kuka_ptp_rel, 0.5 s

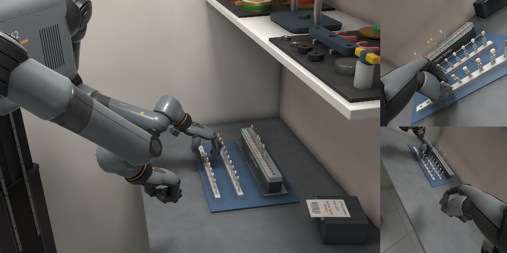R joints 92 47 -120 103 -118 9 -145, 442 -18 158, 1 0 -100, 46 89 0, 0, tips 36 77 95, 30 110 121, 6 41 65, -13 37 59. L joints -29 13 -3 108 -18 -47 49, 384 403 54, 7 4 -100, -81 -58 -8, 24, tips 23 -30 124, 25 -64 125, 6 -76 125, -15 -76 121. Torso joints 877. Base. Camera 890 -783 804, -38 81 -44, 91 41 -4

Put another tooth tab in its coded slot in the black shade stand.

L: PTP_REL {A1 -0.01, A2 -0.04, A3 0.02, A4 -0.05, A5 -0.02, A6 0.08, A7 -0.02}
L: GRIP(0.0)
L: SET_thumb({thumb_x 0.8, thumb_y -16.2, thumb_z -2.2})
L: SET_index({index_x -1.6, index_y 16.6, index_z -3.6})
